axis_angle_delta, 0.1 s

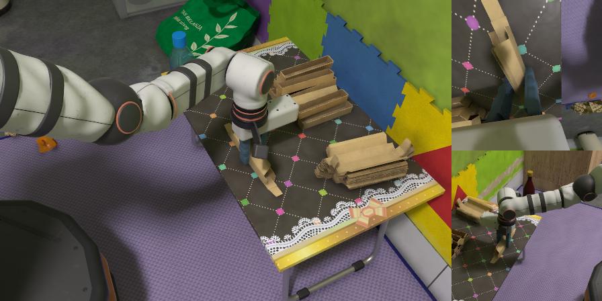R 468 -359 315, 0 0 -100, -76 65 0, 24. Camera -59 -529 959, 61 25 -75, 37 -93 -1

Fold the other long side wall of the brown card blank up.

position: -0.1 0.0 0.1; rotation: -0.29 -0.96 0.03 0.4; gripper: 4.7
